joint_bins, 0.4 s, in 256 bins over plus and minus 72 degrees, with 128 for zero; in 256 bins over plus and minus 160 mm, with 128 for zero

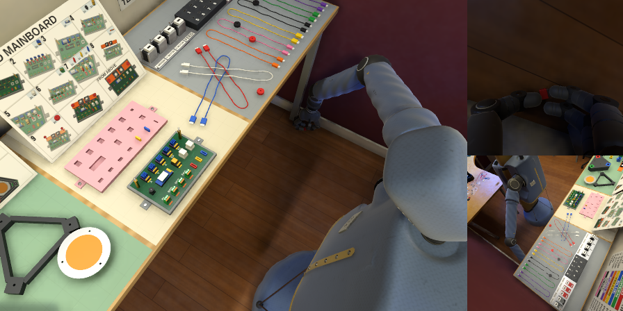R joints 52 59 -121 50 -24 16 76, 521 -868 3, 3 -4 -100, 92 39 1, 7, tips 0 -17 158, 15 16 160, -15 9 159. Torso joints 320. Base. Camera 233 352 1618, 27 -44 -85, -83 -56 3

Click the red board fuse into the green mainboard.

130 130 128 131 127 127 127 0 128 128 128 128 128 128 128 128 128 128 128 128 128
